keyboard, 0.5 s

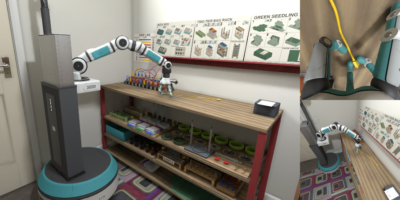R 142 394 1605, 0 100 0, -100 0 -2, 34, tips 0 -25 133, 113 -37 129, 15 20 133, -15 21 133, -113 -37 129. Base. Camera 1173, 1 27 96, 100 -2 0

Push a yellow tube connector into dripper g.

> x13 thumb 0 6 -4 index -1 1 1 middle -3 -5 -3 ring 3 -5 -3 little 2 1 2
